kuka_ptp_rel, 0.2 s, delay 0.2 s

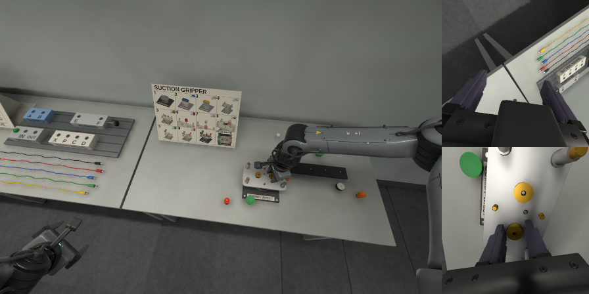R joints 89 47 -124 101 -56 -7 -129, 436 -292 108, 0 0 -100, 100 3 0, 33. L joints 121 91 -138 139 -71 -40 -103, 348 423 243, 41 24 -88, 73 49 47, 94. Torso joints 532. Base. Camera 224 -15 848, 47 -11 -87, -22 -98 0

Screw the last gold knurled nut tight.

R: PTP_REL {A1 -0.03, A2 -0.06, A3 0.03, A4 -0.11, A5 0.00, A6 0.05, A7 -0.31}
R: GRIP(0.3)
